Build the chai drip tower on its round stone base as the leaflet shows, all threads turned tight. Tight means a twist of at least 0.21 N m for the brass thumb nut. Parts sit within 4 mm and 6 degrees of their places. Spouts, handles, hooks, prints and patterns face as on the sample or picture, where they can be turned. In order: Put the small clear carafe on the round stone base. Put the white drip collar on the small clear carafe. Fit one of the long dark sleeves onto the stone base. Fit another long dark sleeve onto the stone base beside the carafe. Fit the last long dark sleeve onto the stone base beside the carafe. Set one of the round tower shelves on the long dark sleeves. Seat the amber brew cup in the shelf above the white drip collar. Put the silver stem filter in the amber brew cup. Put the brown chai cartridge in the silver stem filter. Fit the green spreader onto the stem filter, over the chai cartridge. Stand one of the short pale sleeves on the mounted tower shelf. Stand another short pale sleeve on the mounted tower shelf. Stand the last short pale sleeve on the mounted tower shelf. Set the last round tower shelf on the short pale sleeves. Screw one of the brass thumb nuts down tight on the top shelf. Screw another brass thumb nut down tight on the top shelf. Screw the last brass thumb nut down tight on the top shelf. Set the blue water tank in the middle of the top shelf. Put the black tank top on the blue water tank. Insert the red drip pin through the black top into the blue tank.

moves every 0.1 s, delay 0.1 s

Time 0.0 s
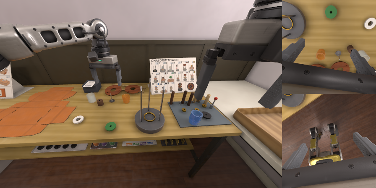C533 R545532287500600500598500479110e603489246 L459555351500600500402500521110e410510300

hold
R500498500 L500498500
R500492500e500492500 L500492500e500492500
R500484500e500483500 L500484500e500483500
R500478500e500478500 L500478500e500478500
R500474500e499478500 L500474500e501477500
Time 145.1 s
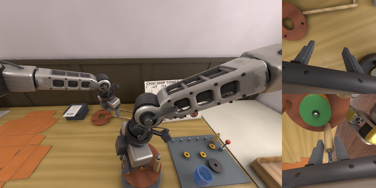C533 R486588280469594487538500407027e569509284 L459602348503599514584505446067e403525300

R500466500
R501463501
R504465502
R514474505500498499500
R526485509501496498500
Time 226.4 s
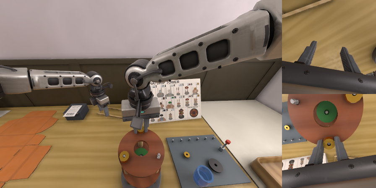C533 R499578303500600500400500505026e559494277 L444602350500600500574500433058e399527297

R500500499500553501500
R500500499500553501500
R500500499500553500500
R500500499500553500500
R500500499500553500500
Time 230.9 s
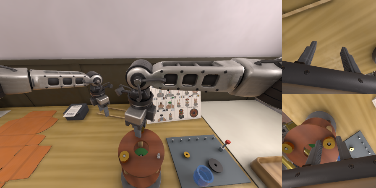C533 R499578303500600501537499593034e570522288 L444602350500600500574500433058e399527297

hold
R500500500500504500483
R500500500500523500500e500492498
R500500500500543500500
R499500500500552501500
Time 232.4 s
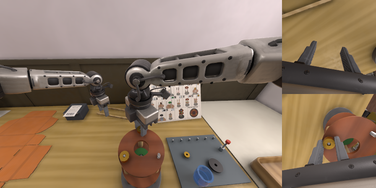C533 R499578303500600500549500413027e568511285 L444602350500600500574500433058e399527297

R500500499501554501500
R500500499501554501500
R500500499500553500500e494485494
R500500499500553500500
R500500499500553500500
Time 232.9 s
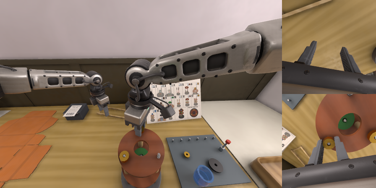C533 R499578303500600501451501413027e565504282 L444602350500600500574500433058e399527297

R500500499500553500500
R500500499500553501500e491484492
R500500499500553501500
R500500499500553501500
R500500499500553501500
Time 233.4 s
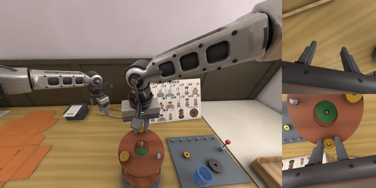C533 R499578303500600501400500495027e561496278 L444602350500600500574500433058e399527297

R500500499500553501500
R500500499500554501500
R500500499500553501500
R500500499500553501500e482485486
R500500499500553500500
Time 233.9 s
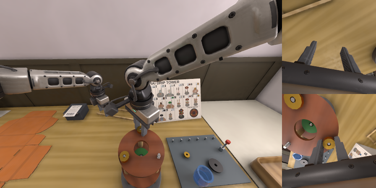C533 R499578303500600501443499582027e554488273 L444602350500600500574500433058e399527297

R500500499500553500500
R500500499500549500500
R500500499500531500500
hold
hold
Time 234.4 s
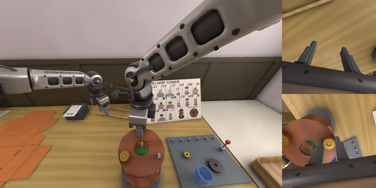C533 R499578303500600501518499598027e545482266 L444602350500600500574500433058e399527297

hold
R500500499500477500510
R500500499500455500507
R500500500500447500500
R500500501500446500500
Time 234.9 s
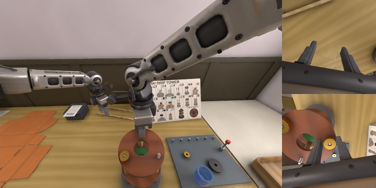C533 R499578302500600500475500597034e549484268 L444602350500600500574500433058e399527297

R500500501501446500500
R500500500501447499500
R500500500500447499500
R499500500500447500500
R500500500500447500500
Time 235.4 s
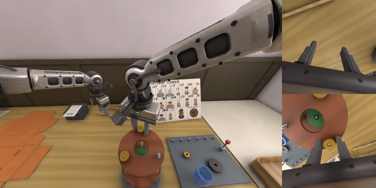C533 R499578303500600501404500529034e558491275 L444602350500600500574500433058e399527297

R500500500500447499500
R500500500500447499500
R500500500500447500500
R500500500500447500500e507512506
R500500500500447499500
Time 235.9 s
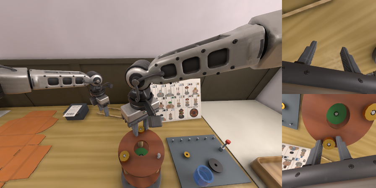C533 R499578302500600501425500434034e564500280 L444602350500600500574500433058e399527297

R500500500500447499500
R499500500500447500500
R500500500500447500500
R500500500500447499500
R500500500500447499500e502510504
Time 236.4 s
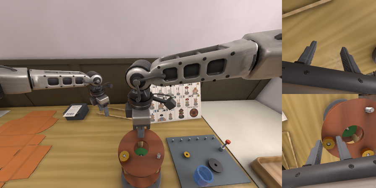C533 R499578302500600501516501401034e567508284 L444602350500600500574500433058e399527297

R500500500500447500500
R500500500500447500500
R500501500500447499500
R500501500500447499500e501507502
R500500500500446499500
